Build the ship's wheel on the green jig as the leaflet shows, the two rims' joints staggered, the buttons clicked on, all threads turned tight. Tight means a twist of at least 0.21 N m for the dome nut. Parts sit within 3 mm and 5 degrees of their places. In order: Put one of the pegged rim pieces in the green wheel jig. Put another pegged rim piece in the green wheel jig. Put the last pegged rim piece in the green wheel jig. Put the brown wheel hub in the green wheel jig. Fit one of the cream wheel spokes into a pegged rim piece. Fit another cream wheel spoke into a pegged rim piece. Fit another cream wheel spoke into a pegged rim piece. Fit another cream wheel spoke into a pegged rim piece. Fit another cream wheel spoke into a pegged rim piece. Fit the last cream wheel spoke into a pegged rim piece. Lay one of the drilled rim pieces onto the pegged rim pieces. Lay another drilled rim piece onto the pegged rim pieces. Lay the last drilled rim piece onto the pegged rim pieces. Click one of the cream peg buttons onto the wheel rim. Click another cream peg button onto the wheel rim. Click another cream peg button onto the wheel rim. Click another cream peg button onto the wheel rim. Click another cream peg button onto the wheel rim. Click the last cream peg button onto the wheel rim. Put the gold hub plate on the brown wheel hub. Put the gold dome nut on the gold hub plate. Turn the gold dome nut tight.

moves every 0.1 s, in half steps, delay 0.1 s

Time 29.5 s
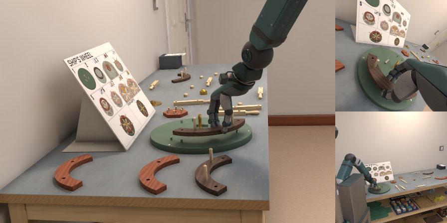C515 R526590543485599494460499592029t516523624i524567625m507567625e584474472

R499502502502500501500
hold
hold
hold
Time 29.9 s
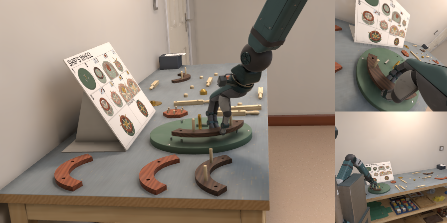C515 R526591544485599495460498592029t516523624i524567625m507567625e583475473

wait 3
R500504498500498498500
R500510498
R500516498500498498500
R500520500
